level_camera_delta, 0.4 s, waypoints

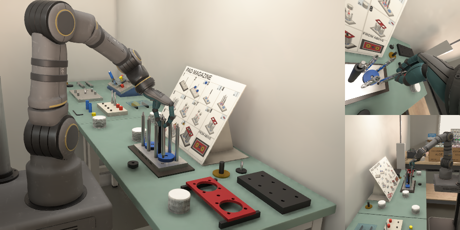R -19 335 1018, 2 100 -2, 95 -3 -30, 6, tips 13 29 105, 20 48 105, 6 47 105. Base. Camera 1340, 1 29 96, 100 -3 0

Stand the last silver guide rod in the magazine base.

R499515500500500500494t500505498i499497499m500496498 B500500500
